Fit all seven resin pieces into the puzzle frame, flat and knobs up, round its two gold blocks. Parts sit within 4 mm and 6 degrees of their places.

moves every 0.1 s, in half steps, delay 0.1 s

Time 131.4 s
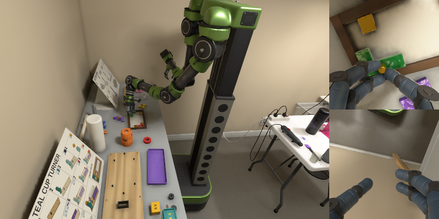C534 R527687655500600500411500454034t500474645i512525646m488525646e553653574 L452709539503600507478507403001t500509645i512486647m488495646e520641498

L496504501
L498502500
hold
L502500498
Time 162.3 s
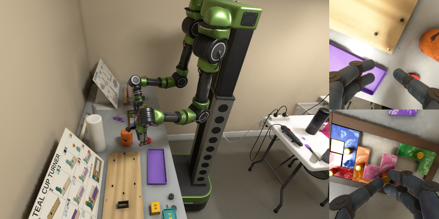C534 R468704531499600502448498585002t500491645i512514647m488506646e540652574 L481689444500600500453500588027t500523645i512478647m488479646e561653471

R504520499509504502500
R502514500
R500512502
R500510502
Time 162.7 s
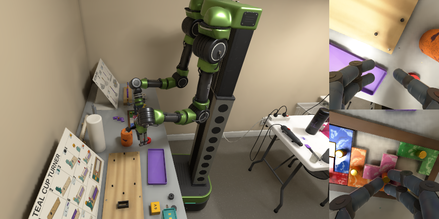C534 R468708531497600507450492586002t500491645i512514647m488506646e540652574 L481689444500600500453500588027t500523645i512478647m488479646e561653471

R502510502
R504508501
R507506503
R507504503
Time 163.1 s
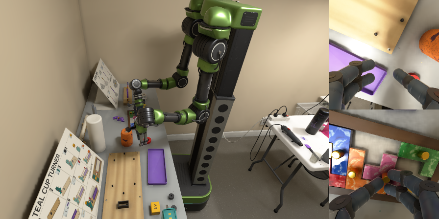C534 R468710531497600507450492586002t500491645i512514647m488506646e541652574 L481689444500600500453500588027t500523645i512478647m488479646e561653471

R504504501
hold
R502502502
hold
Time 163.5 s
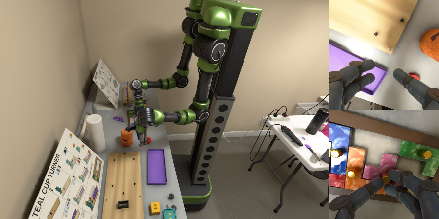C534 R468711531497600507450492586002t500491645i512514647m488506646e541652575 L481689444500600500453500588027t500523645i512478647m488479646e561653471

hold
Rt500501500i500497499
Rt500501500i500500501
Rt500498500i500502500m500502500
Rt500497500i500503500m500503500
Rt500496500i500504499m500505500
Rt500490500i500508500m500510501
Rt500485500i500508500m500512501
R502500500t500484500i500504500m500510501
